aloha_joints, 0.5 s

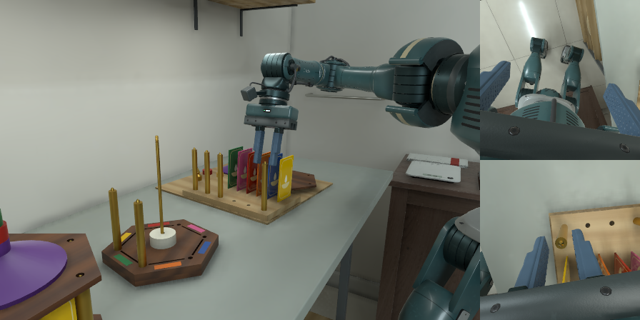R joints 87 102 -80 129 -84 79 -2, 326 -388 143, 22 14 -97, 50 -87 -1, 29. L joints 154 11 -112 77 -29 101 -121, 352 26 451, 0 0 -100, 0 -100 0, 110. Torso joints 378. Base. Camera 750 254 345, -47 -84 -26, -87 49 1
[2.684, 0.194, -1.962, 1.347, -0.505, 1.759, -2.113, 1.00, 1.511, 1.781, -1.404, 2.255, -1.474, 1.385, -0.043, 0.26, 0.378, 0.000, 0.000, 0.000]

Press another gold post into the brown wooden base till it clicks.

[2.682, 0.196, -1.959, 1.349, -0.507, 1.758, -2.111, 1.00, 1.527, 1.787, -1.518, 2.267, -1.539, 1.309, -0.044, 0.26, 0.379, 0.000, 0.000, 0.000]
